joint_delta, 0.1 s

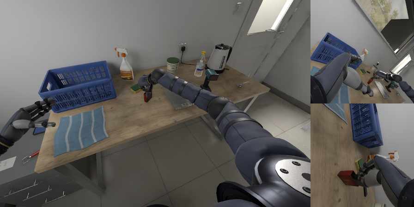R joints 62 33 -58 72 47 -51 -19, 740 -221 108, 38 -30 -87, 70 71 6, 0, tips 15 40 124, 24 53 125, 5 51 125, -10 43 56, -22 42 51. L joints 14 42 -3 102 112 -40 17, 563 215 251, 12 -99 -10, -97 -9 -21, 96, tips 15 12 123, 21 -106 124, 4 -106 125, -13 -107 122, -28 -104 102. Torso joints 724. Camera 126 -31 590, 67 -28 -69, -38 -92 0

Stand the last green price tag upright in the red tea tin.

R497499499496499505499500t500507498i499496499m500495497r500500500l501500500
